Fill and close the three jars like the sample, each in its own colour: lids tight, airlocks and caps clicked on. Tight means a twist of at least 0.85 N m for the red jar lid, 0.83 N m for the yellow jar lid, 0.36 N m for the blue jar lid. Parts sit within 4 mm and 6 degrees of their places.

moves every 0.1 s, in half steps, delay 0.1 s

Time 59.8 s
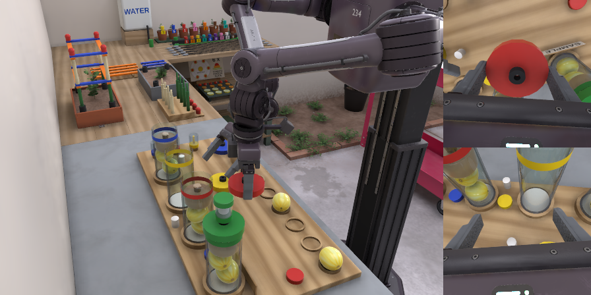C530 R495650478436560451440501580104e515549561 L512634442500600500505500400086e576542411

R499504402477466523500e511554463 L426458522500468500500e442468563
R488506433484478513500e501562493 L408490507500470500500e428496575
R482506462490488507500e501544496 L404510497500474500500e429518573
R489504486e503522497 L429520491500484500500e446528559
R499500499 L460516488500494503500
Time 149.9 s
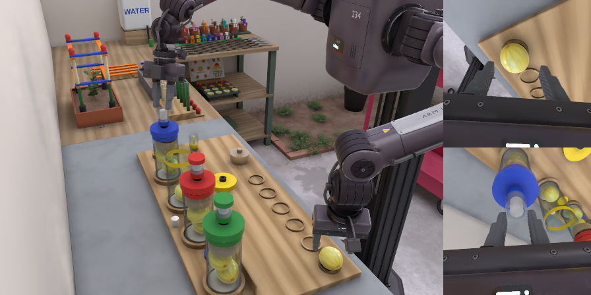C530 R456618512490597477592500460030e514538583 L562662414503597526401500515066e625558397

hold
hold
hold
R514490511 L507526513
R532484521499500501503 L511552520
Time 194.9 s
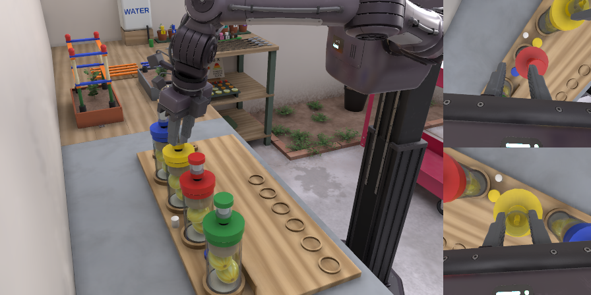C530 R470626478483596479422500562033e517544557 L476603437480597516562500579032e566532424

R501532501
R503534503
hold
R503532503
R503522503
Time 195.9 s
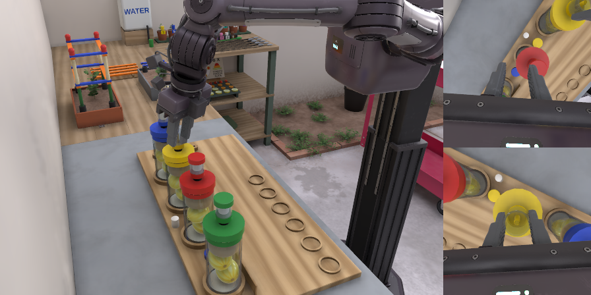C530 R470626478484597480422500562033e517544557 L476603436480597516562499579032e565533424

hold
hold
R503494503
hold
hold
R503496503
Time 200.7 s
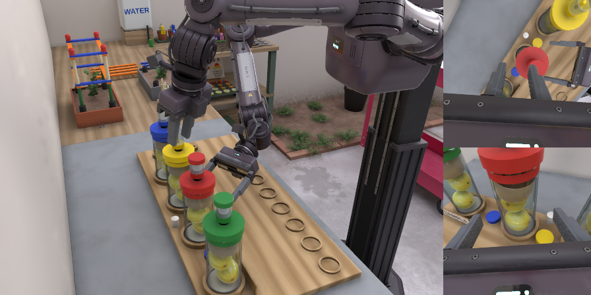C530 R494652455442537428422500562105e516576565 L476603437480597516562499579032e566532424

R500498503
R499496501
hold
hold
hold
R485508484e508528497
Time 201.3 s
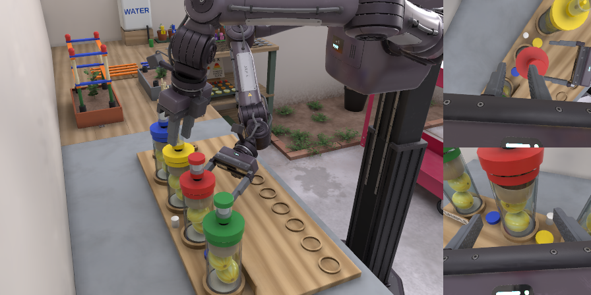C530 R493652455442537427422500562105e516576565 L476603437480597516562499579032e566532424

R470520465e517544483
R463526455
R461524449
R465522453
R473516465
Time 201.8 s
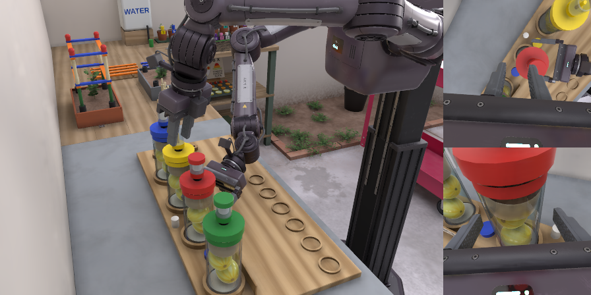C530 R484658444442537428422500562105e520584559 L476603437480597516562499579032e566532424

R486508483
R497500497
hold
R503496503500500500460
R503498503500500500460
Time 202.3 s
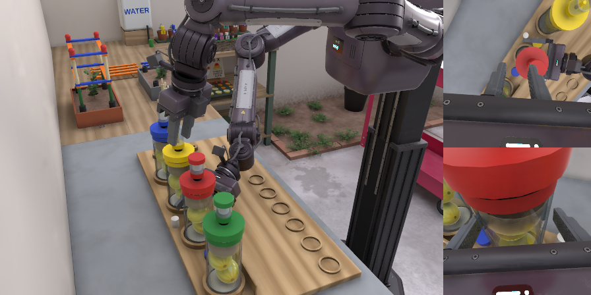C530 R481660440442537427422500562105e523587553 L476603437480597516562499579032e566532424

R501498501500500500460
hold
R503496503499500499461
hold
R500498506500500500500
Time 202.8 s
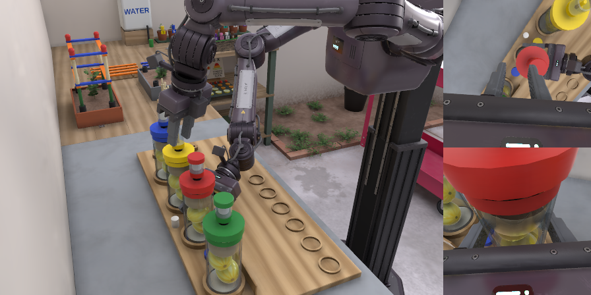C530 R481660440442537427422500562077e523587553 L476603436480597516562499579032e566532424

hold
hold
hold
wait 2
R500482506
R501468507
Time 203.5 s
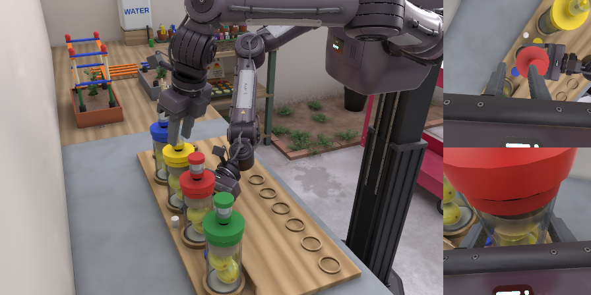C530 R481660440442537427422500562077e523587553 L476603437480597516562499579032e566532424

R508456511
R518456524
R532468544
R542484557
R546494564
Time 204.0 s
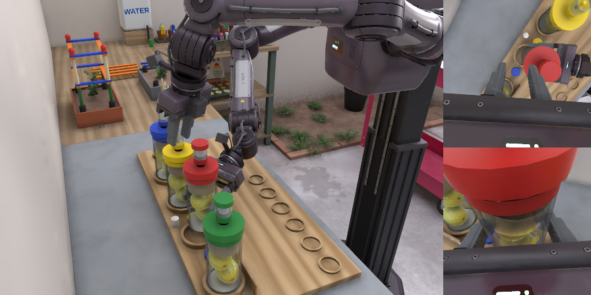C530 R485652445442538428422500562077e518581561 L476603437480597516562499579032e566532424

R546494564
R548496565e493502544
R549496564e500520554
R549496564e505530562
R548494565e510534564
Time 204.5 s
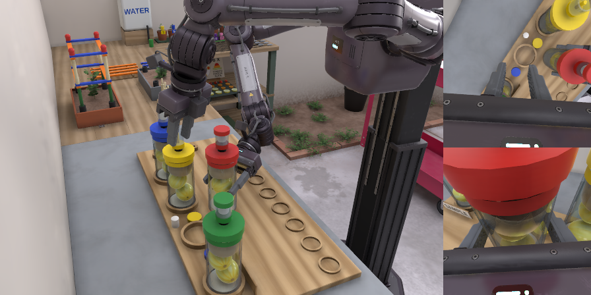C530 R498652463442538428422500562077e516580574 L476603437480597516562499579032e566532424

R546496564e514534562
R545496560e518536558
R538494547e518530550
R527494533e513518530
R514496517
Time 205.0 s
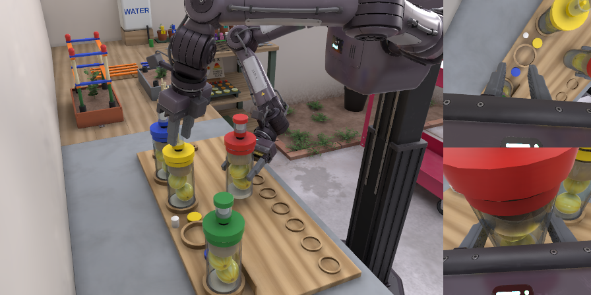C530 R509652479442538428422500562077e519589590 L476603437480597516562499579032e566532424

L503504503
L500524508
L497548517
L494576525
L494596531
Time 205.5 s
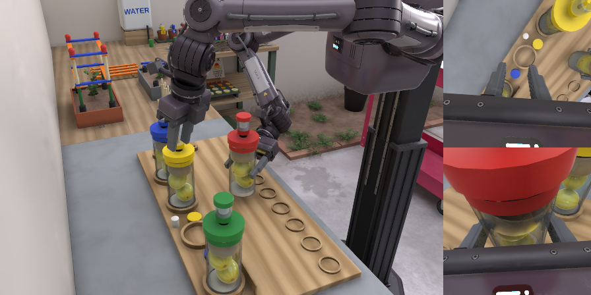C530 R511652480442538428422500562077e520590592 L475609438480597516562499579032e565535423

L493604532
L491604534
L491606534
L491604534
L493600530
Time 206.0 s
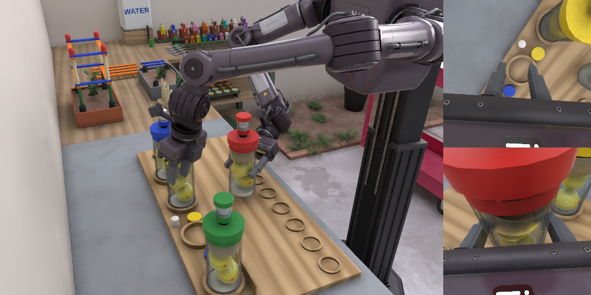C530 R511652480442538428422500562077e520590592 L472638447480597517562499579032e559549426

L494592528
L496570521
L497544514
L500518508
L504504504
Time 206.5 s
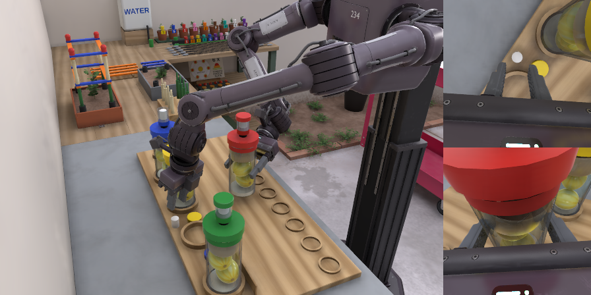C530 R511652480442538427422500562077e520590592 L469660453480597516562499579032e553562433

L504496501
hold
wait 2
R504494501
L501496501
hold
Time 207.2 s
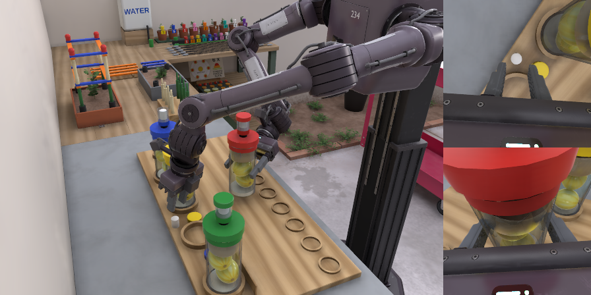C530 R511652480442538427422500562077e520590592 L469661453480597516562499579032e553563433

R503496500 L504496501
hold
hold
L503518503499502501500
L500538506
L499548507
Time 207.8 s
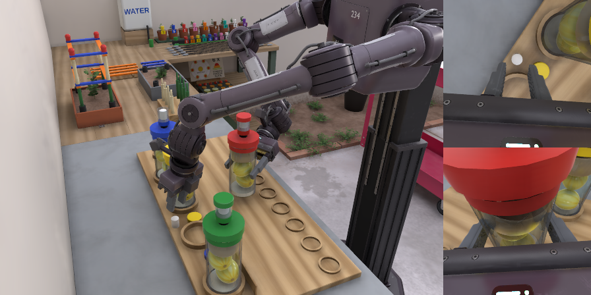C530 R511652480442538427422500562077e520590592 L469662453480597516562500578032e553563434

L494546508
L497536508
L500520506
L501508501
L504502501
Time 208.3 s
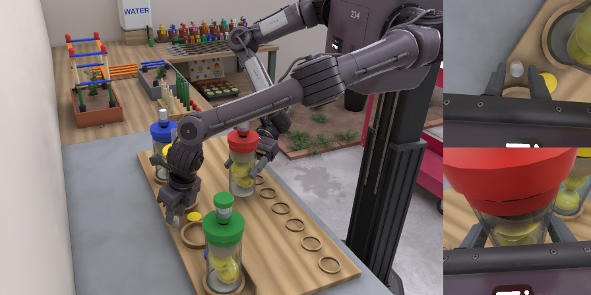C530 R511652480442538427422500562077e520590592 L467673455480597516562500578032e550571441

hold
L506496500500500500483
hold
L504498501
hold
hold
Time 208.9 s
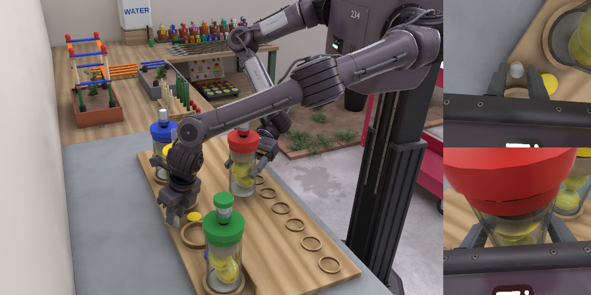C530 R511652480442538427422500562077e520590592 L467673455480597516562500578021e550572442

hold
hold
hold
hold
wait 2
L507498501
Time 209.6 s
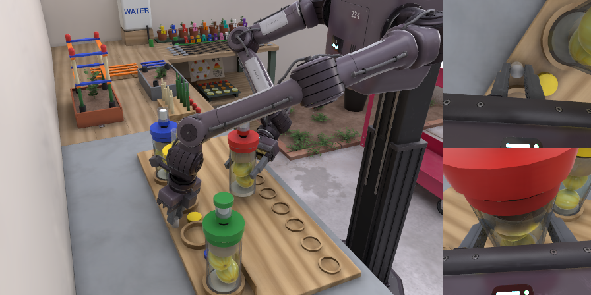C530 R511652480442538427422500562077e520590592 L467673455480597516562500578020e550572442

hold
hold
hold
L507472499
L511442497
L517412492
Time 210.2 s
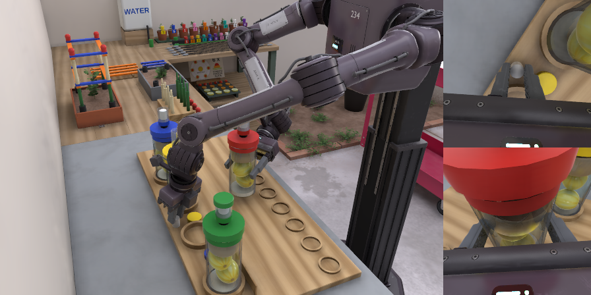C530 R511652480442538427422500562077e520590592 L468672455480597516562500578020e551570440

L524396487
L526386486
L525384492
L518384504
L511384517
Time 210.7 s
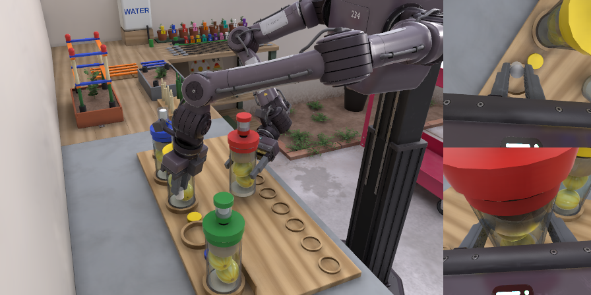C530 R511652480442538427422500562077e520590592 L473644451479596516562500578020e558553426

L505388534
L501392547
L497402562
L494416574
L493448581
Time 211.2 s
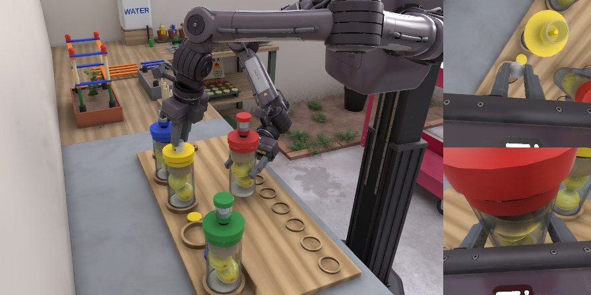C530 R511652480442538427422500562077e520590592 L473614461480597516562500578020e559539429

L490482581
L491508562
L494520540
L499514516
L503504503
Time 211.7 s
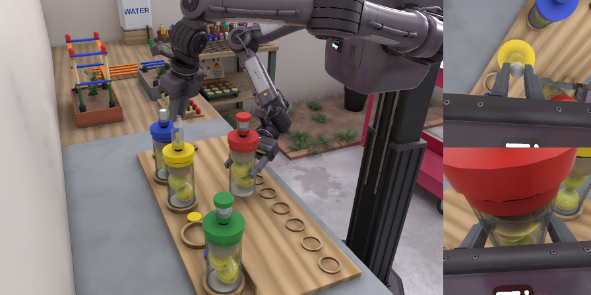C530 R511652480442538427422500562077e520590592 L470610479480597516562500578020e553537439

hold
hold
L503506500
L504514499
L504522499
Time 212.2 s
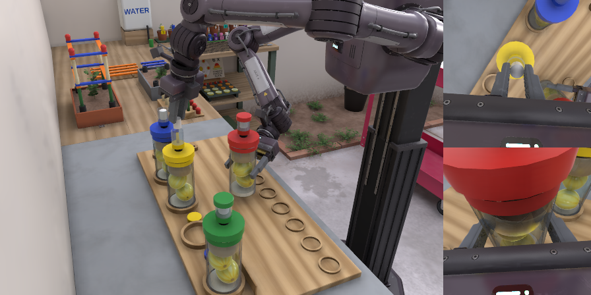C530 R511652480442538427422500562077e520590592 L470611479480597516562500578020e553538439

L503524500
L503520500
L503514500500498500510
hold
L504500501
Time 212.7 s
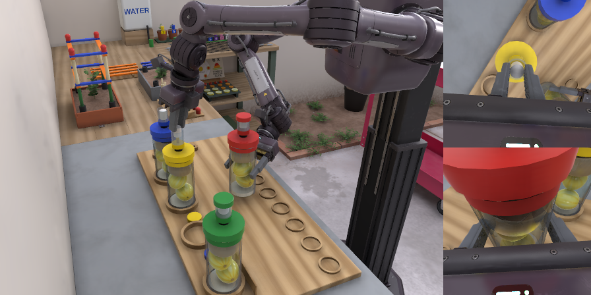C530 R511652480442538427422500562077e520590592 L470617479480597516562500578020e552541438

hold
hold
hold
L513482485e507488493
L521470465500500500521e518478479
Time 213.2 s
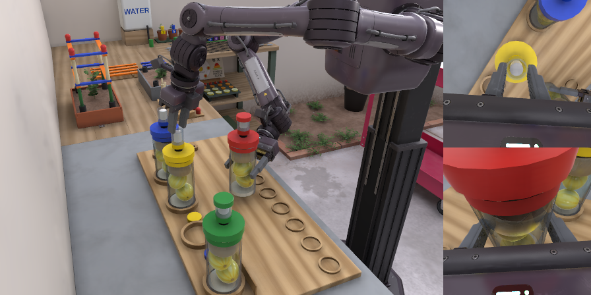C530 R511652480442538427422500562077e520590592 L470617479480597516562500579030e552541438

L527482439e526490463
L531508424500498500500
L529534429497480497500
L523550446494458491500
L516554462494436486500
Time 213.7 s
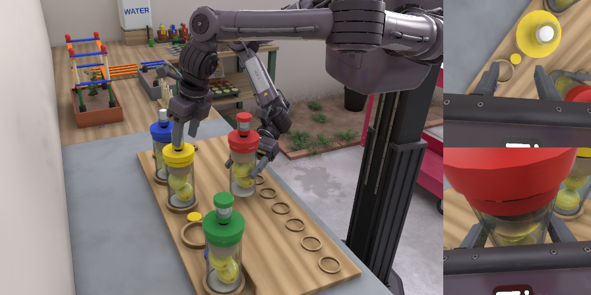C530 R511652480442538427422500562077e520590592 L477619461480597513553500585051e560539427

L513552470494418483500
L516550479496412482500e467522538
L516548482500412480500e466512548
L516546485503412480500e466518551
L514546489504412482500e469528548
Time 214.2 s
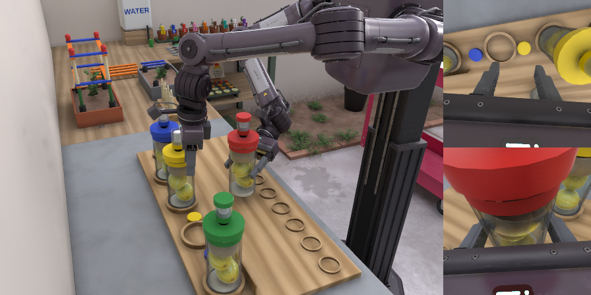C530 R511653480442538427422500562077e520590592 L480634454494600500478499598051e554545433

L511546497509412483500e473536541
L510546501511412486500e480542534
L508548506514412489500e487550518
L506550509516414490500e496556507
L506554511518414493500e504558493
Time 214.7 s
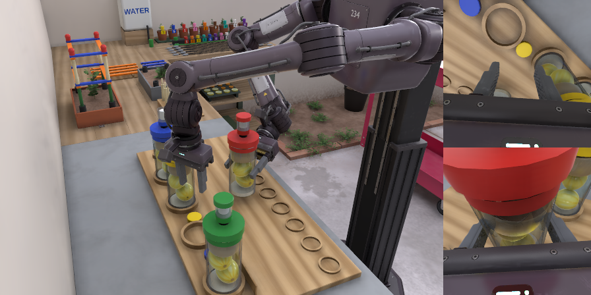C530 R511652480442538427422500562077e520590592 L481647454505599511412499548051e549555440

L503554514518416496500
L501544510516434499500
L503536511511456500500
L501516510504478501500
hold
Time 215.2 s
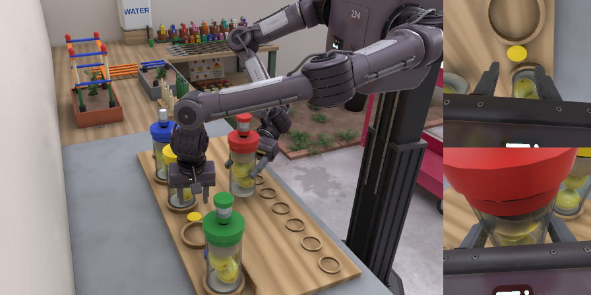C530 R511653480442538428422500562077e520590592 L481660456497597526401500490051e553568434

hold
L504496501500500500500
hold
L504502501
L503522508
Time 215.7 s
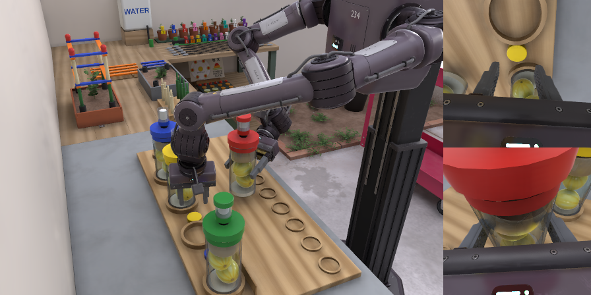C530 R511652480442538427422500562077e520590592 L480660456497597526401500489051e554568434

L504544516
L504560521
L503562520
L503550517
L504530510
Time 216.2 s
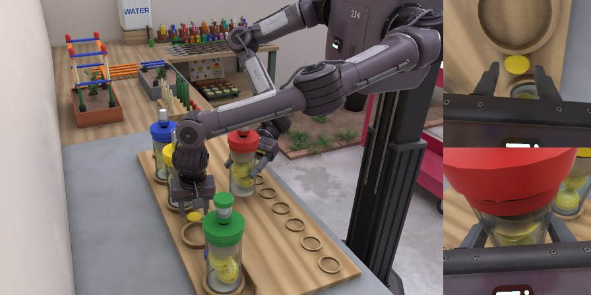C530 R511652480442538428422500562077e520590592 L480675460497597526401500489051e552575441

L506512506
hold
L506498500
L506498500500500500475
hold
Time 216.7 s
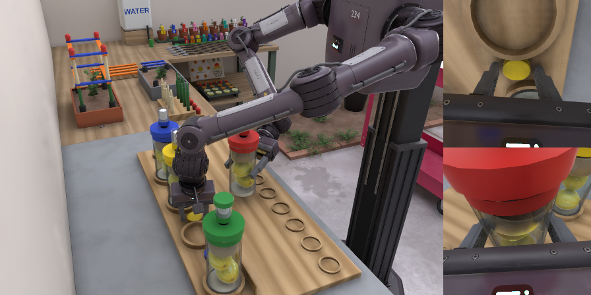C530 R511652480442538427422500562077e520590592 L480678461497597526401500489051e551578444

hold
hold
hold
hold
hold
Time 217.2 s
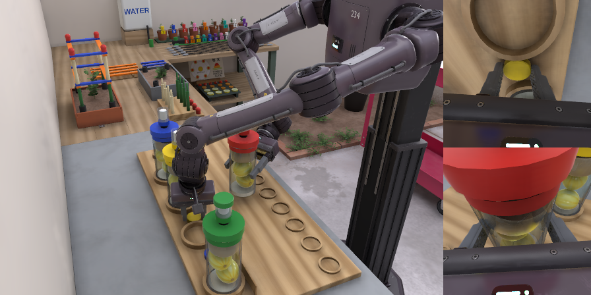C530 R511652480442538427422500562077e520590592 L480678461497597526401500489039e551578445

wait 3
L507496501
hold
L507496501
hold
hold
L506474503
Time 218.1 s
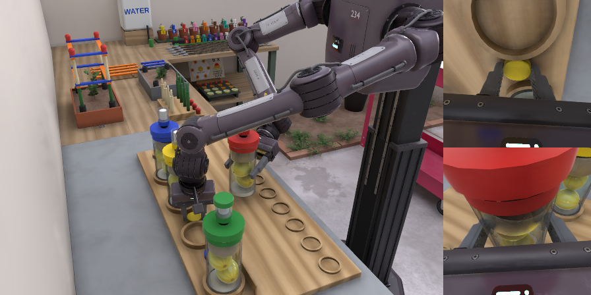C530 R511652480442538427422500562077e520590592 L480678461497597526401500489039e551578444

L507450501
L507422493
L510404484
L510390476
L509388475e509438475
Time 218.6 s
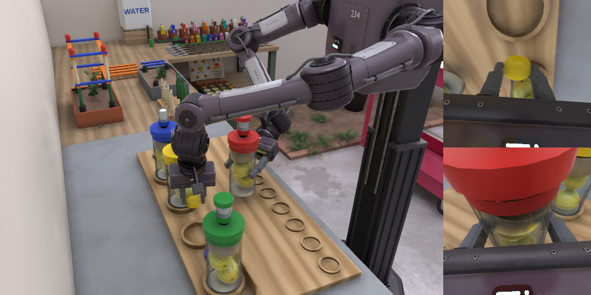C530 R511652480442538427422500562077e520590592 L480659458497597525401500489039e553570435

L507386476e507424484
L507384479e504414490
L503382489e501412507
L497386506e496416524
L489398534e487432541
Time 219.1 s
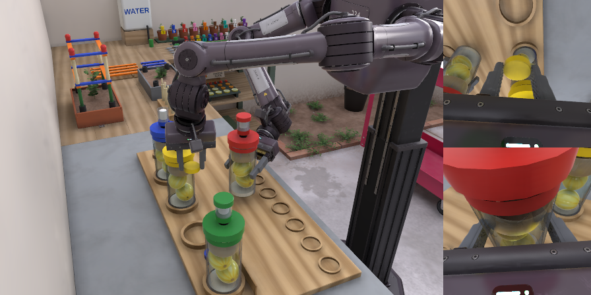C530 R511653480442538428422500562077e520590592 L481628453497597526401500489039e557548428

L477414562e476442564
L470442586e467462578
L468464599
L474484588
L481500564
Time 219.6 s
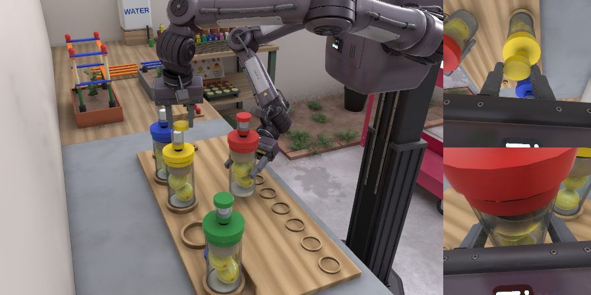C530 R511652480442538427422500562077e520590592 L473611473497597525401500489039e552534443

L491516534
L500524511
L506518500
hold
hold
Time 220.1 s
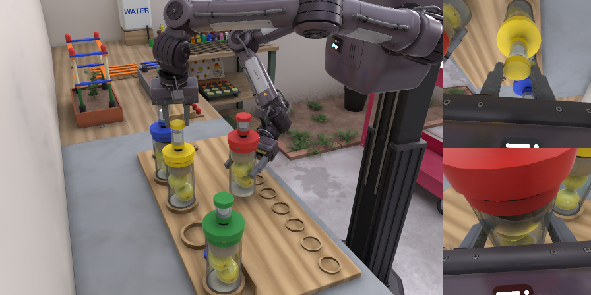C530 R511652480442538427422500562077e520590592 L470615479497597526401500489039e548537450

L506498503
L506498503
hold
hold
L506500500
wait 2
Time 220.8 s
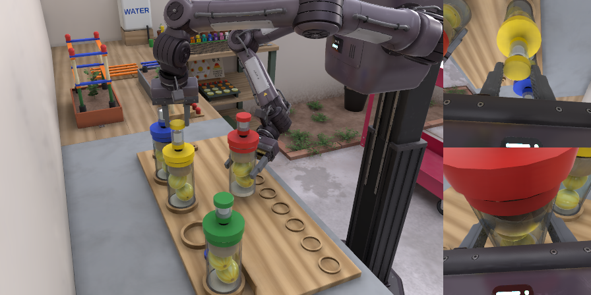C530 R511652480442538427422500562077e520590592 L470615479497597526401500489039e548538450

hold
L504506499516500501500
L503512497530500504500
L504512493530498504500
L504506496521500504500
L506502503511500503500
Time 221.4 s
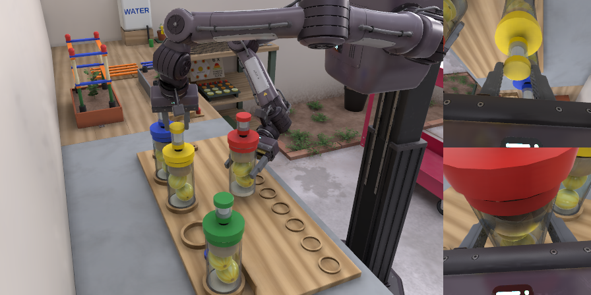C530 R511652480442538427422500562077e520590592 L470617478495591541401500488039e550542442

L506498509503500500500
L503498508499500499500
L503500508494500500500
L504504504484500499500
L506506503477500497500
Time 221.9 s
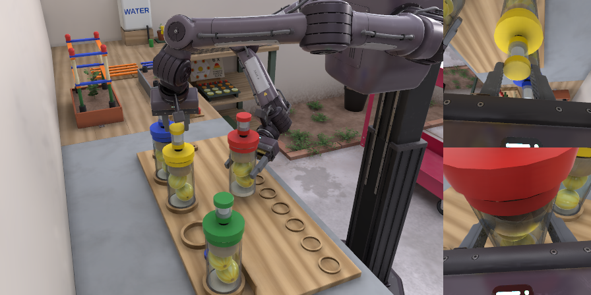C530 R511652480442538427422500562077e520590592 L470617479495590544401500489039e551543441

L504508501475500497500
L504510501477500497500
L506504500486500500500
L506504500
hold
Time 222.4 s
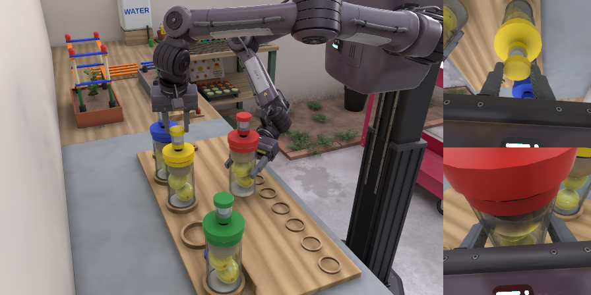C530 R511652480442538427422500562077e520590592 L470619479497597525401500489039e548540449

hold
L506512500
L506520500
L506526500
L504530501
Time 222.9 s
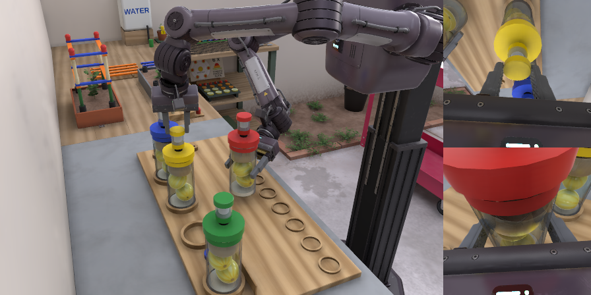C530 R511652480442537427422500562077e520590592 L470619479496597526401499489039e548541449

L504534501
L506534500500500497500
L506534500
L506532500
L506522500
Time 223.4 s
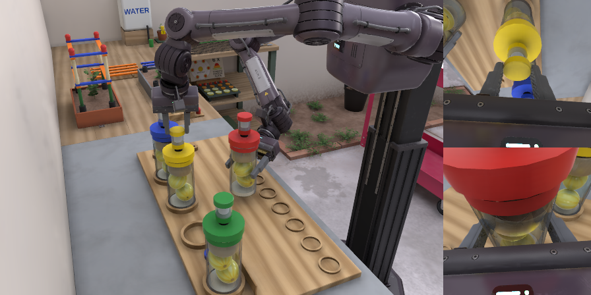C530 R511652480442537427422500562077e520590592 L470620479496596527401499488040e547542449

L506510500
L506502500
L506496500
L507494501
hold
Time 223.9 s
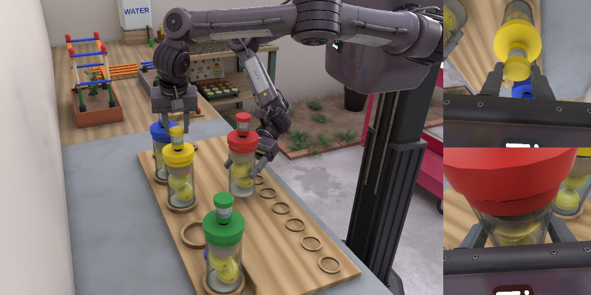C530 R511653480442538427422500562077e520590592 L470620479497596526401500489039e548541450

hold
hold
hold
hold
L508496500499500499512
hold
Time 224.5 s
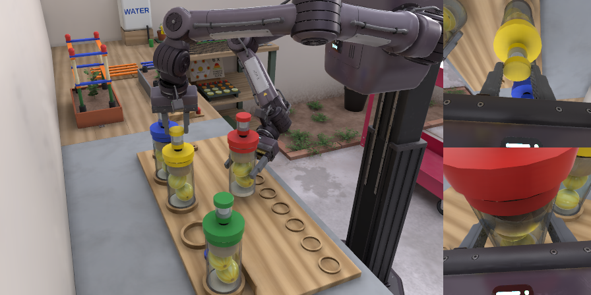C530 R511652480442538427422500562077e520590592 L470620479496597526401499489039e548541449

hold
L508498500
hold
L506502500500500500500
hold
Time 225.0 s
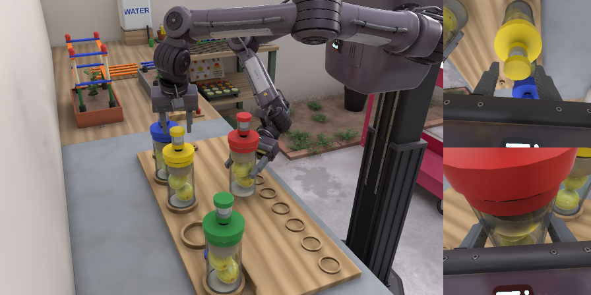C530 R511652480442538427422500562077e520590592 L470619479497597525401500489051e548541450

hold
hold
hold
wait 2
L509486492497500500500
L514476477490500499500
